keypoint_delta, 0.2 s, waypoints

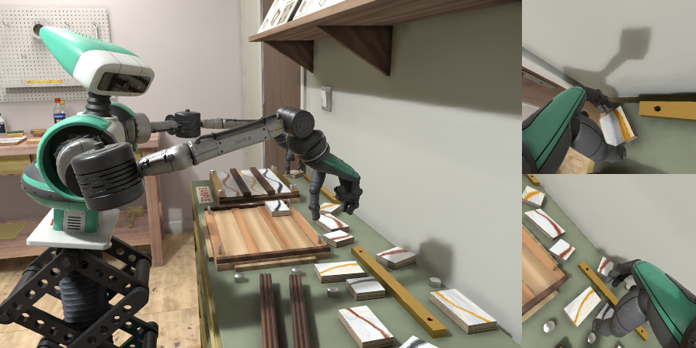R 142 293 820, 0 100 1, 88 0 48, 64, tips 15 7 124, 24 86 126, 6 87 125, -10 41 66, -21 39 60. L 130 415 1669, 0 100 0, -68 0 -74, 67, tips 15 -6 125, 24 -89 126, 6 -88 125, -10 -40 66, -21 -39 60. Base. Camera 463, 0 25 97, 100 2 0

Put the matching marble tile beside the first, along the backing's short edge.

R500500500504500502496500498t500500500i500500500m500500500r500500500l500500500 L499512500506501506496501495t500497500i500502500m500504500r500500501l501500500 B500500500
